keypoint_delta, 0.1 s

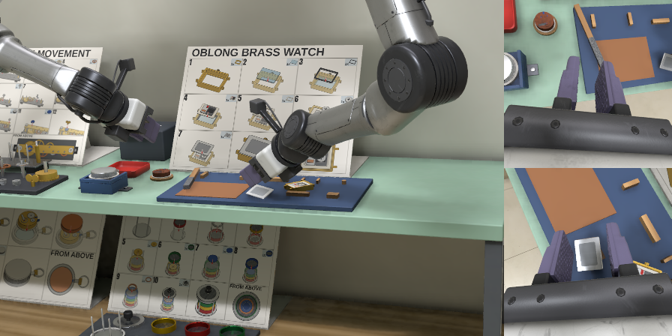R -11 418 1582, -55 53 64, 61 -27 74, 41. L -226 338 1628, 46 58 68, 83 1 -56, 22. Base. Camera 1331, -1 25 97, 100 5 0

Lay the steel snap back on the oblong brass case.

R500502501499500500499500500 L500500500 B500500500
